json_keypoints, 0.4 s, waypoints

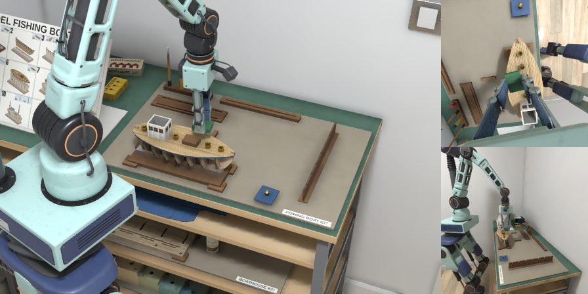R 410 -24 959, 2 -1 -100, -92 -39 -1, 33. Camera -630 -931 2017, 60 49 -64, 64 -77 0
{"arm": {"points": [408.4, -22.8, 1079.3, 434.5, -13.2, 959.6, 386.0, -33.8, 959.0]}}

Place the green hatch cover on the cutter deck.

{"arm": {"points": [379.5, -10.9, 1065.0, 390.1, -8.7, 945.1, 370.9, -14.6, 944.9]}}
